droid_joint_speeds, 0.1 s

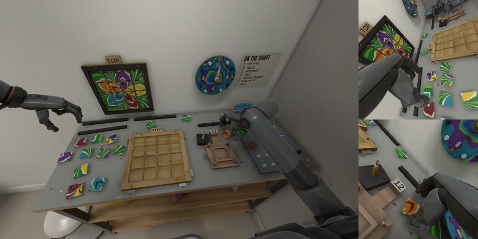R joints -1 45 2 121 42 -75 11, 524 -349 48, 0 0 -100, 98 18 0, 59, tips 17 9 124, 27 85 125, 6 85 125, -13 40 67. L joints 35 76 -16 100 105 -78 -34, 567 324 188, -1 -1 -100, -49 87 0, 59, tips 16 -9 124, 27 -85 125, 6 -85 125, -13 -40 67. Torso joints 588. Base. Camera 131 -17 547, 71 -15 -69, -21 -98 0

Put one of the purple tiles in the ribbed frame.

[0.00, 0.00, 0.00, 0.01, 0.00, 0.00, 0.00, 0.38, 0.000, 0.000, 0.000, 0.000, 0.000, 0.000, 0.000, 0.000, 0.000, 0.000, 0.000, 0.000, -0.02, -0.21, -0.03, -0.63, 0.19, -0.43, -1.17, 0.38, 0.000, 0.000, 0.000, 0.000, 0.000, 0.000, 0.000, 0.000, 0.000, 0.000, 0.000, 0.000, 0.000, 0.000, 0.000, 0.00]
